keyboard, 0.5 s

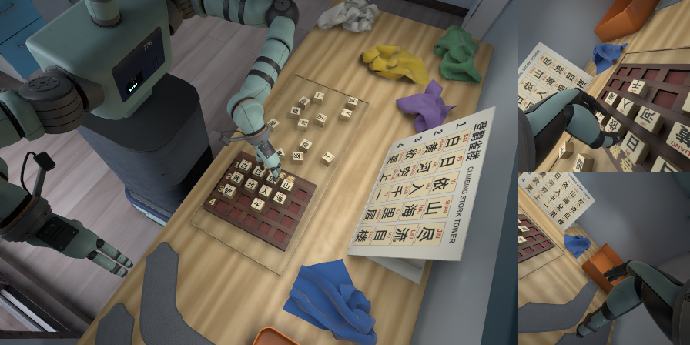R -264 496 125, 0 100 0, 88 0 -48, 81, tips 13 -10 103, 18 89 104, 3 90 105. L 22 744 410, 1 100 -1, -69 1 72, 22, tips 12 -15 104, 13 -63 105, 5 -36 62. Base. Camera 1580, -1 87 48, 100 1 0

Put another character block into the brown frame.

L> d30 f5 w85 e19
